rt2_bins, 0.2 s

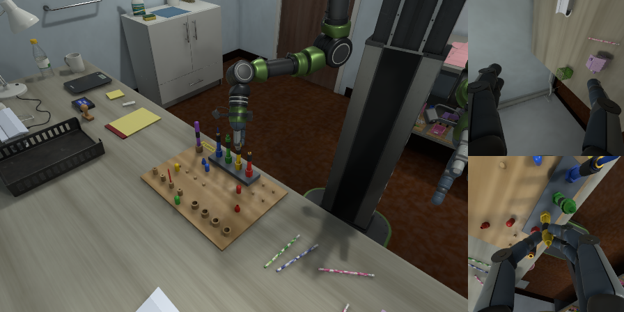R 398 -334 144, -2 0 -100, -86 -51 2, 8, tips 0 -13 146, 12 11 147, -12 12 147. L 545 222 406, 86 0 -51, -51 0 -86, 126, tips 0 75 145, 12 -74 147, -12 -74 147. Base. Camera 1047 142 775, -60 -46 -65, -60 80 -1

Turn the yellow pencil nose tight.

0 128 128 128 127 128 56 255 128 128 128 128 127 128 128 128 128 128 128 128 128 128 128 0 128 128 128 128 128 128 128 128 128 128 128 128
